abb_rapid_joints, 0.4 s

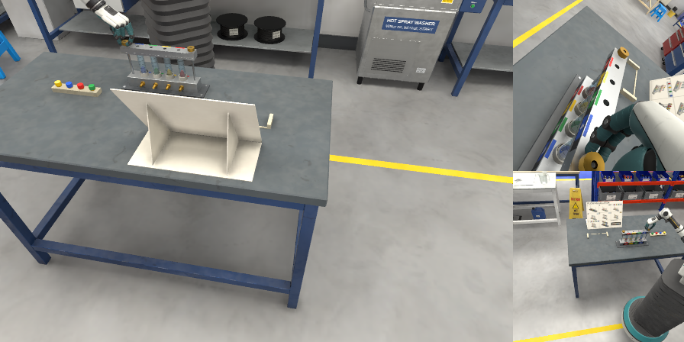R joints 25 44 95 70 -89 -37, 493 -386 1043, 0 0 -100, 68 73 1, 16, tips 10 30 123, 25 61 125, 8 61 125, -10 41 57, -22 42 51. Torso joints 448. Base. Camera 1889 -591 1663, -61 35 -71, 49 87 1
MoveAbsJ [24.9,44.0,94.8,70.1,-89.3,-37.3], vmax, fine, tool0;
g_MoveTo 16.4;
Set_thumb [10.2,29.9,123.4];
Set_index [24.8,61.5,124.9];
Set_middle [7.7,61.2,125.0];
Set_ring [-10.2,41.1,56.7];
Set_little [-21.8,41.7,51.1];
Set_torso [448.0];
Set_base [0.0,0.0,0.0];

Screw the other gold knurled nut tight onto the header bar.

MoveAbsJ [23.2,44.5,96.9,67.9,-86.9,-32.4], vmax, fine, tool0;
g_MoveTo 1.7;
Set_thumb [24.8,59.8,110.5];
Set_index [20.8,46.4,118.9];
Set_middle [5.5,44.4,117.1];
Set_ring [-10.1,43.0,55.8];
Set_little [-21.4,41.8,50.8];
Set_base [0.0,0.1,0.0];
